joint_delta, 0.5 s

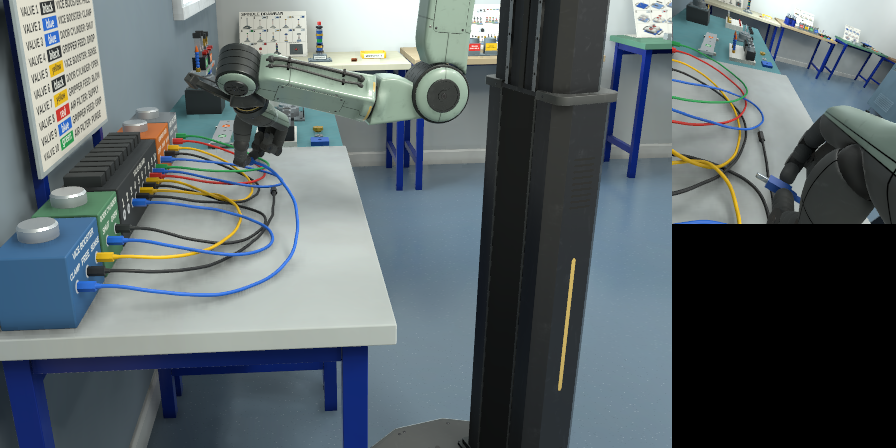R joints 9 -2 106 -46 -113 117, 398 -212 980, 14 -26 -96, -72 -69 8, 0, tips 22 41 129, 24 67 131, 8 54 76, -14 51 67. Torso joints 828. Base. Camera 667 1139 1357, -29 -89 -35, -95 32 -1

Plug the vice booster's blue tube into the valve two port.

R472599351461606379499t503517490i503484490m500500499r500500500 B500500500
